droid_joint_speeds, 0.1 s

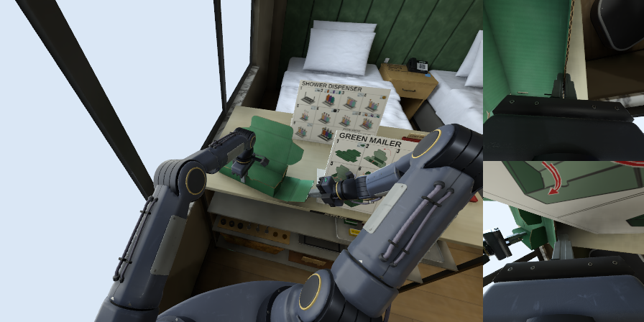R joints 42 34 -7 105 55 45 -51, 436 -374 47, 48 52 -71, -49 -51 -71, 0. L joints -30 82 5 38 -22 72 -92, 570 -140 40, -2 -1 -100, -73 68 1, 3. Torso joints 533. Base. Head -12 47. Camera 51 -19 727, 67 -14 -73, -21 -98 0

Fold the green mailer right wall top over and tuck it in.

[-0.22, -0.17, 0.00, 0.03, -0.07, -0.03, 0.30, 1.00, -0.01, 0.05, 0.01, -0.07, 0.00, 0.02, 0.00, 1.00, 0.000, 0.000, 0.000, 0.00, 0.00, 0.00]
